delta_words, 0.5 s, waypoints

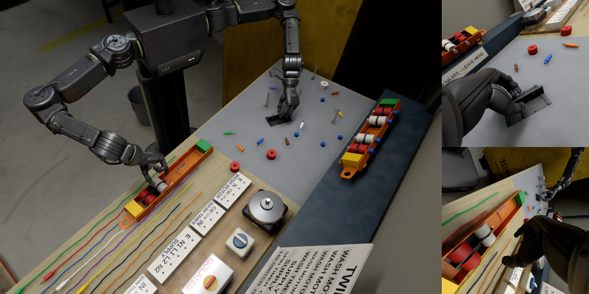R -192 778 477, 28 87 -40, 64 14 75, 30, tips 13 10 105, 12 68 105, 5 36 62, -9 34 56, -18 33 50. L 258 850 836, -29 95 -10, -35 0 94, 19, tips 12 -23 104, 20 -54 105, 5 -55 105, -8 -33 55, -18 -33 50. Base. Camera 1748, 1 79 61, 100 -1 0

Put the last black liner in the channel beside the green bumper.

R right 0 close 1t500500500i500500500m500500499l500500500 L left 4 down 11 near 1 tipaway 0 close 13t500494500i500508500m500508500r500500500l500500500 B500500500
